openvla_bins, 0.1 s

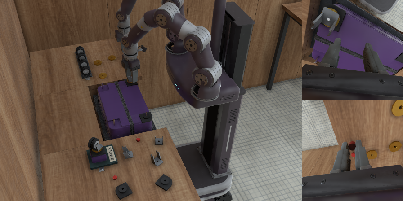R -145 -287 2072, 0 74 67, -96 19 -21, 16. L -100 -122 1897, 0 74 67, 56 55 -62, 49. Base. Camera 1273, -1 -75 -66

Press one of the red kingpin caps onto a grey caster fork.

132 140 113 128 128 128 0 133 140 114 126 114 116 134 128 128 128
